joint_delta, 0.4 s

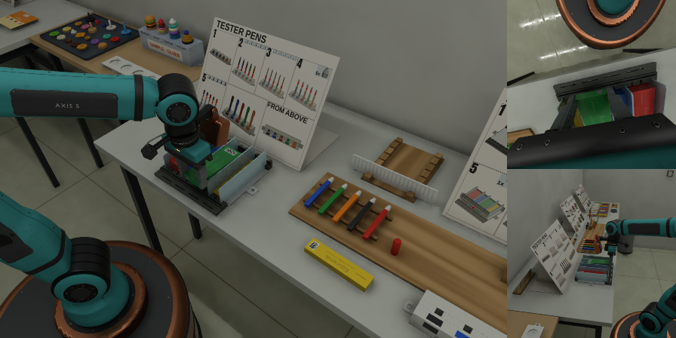R joints 18 -25 130 2 74 -35, 382 -95 71, 2 3 -100, -28 96 2, 53. Base. Camera 155 -769 734, 37 63 -68, 84 -54 -5

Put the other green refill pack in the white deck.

R509486543516426482490 B500500500
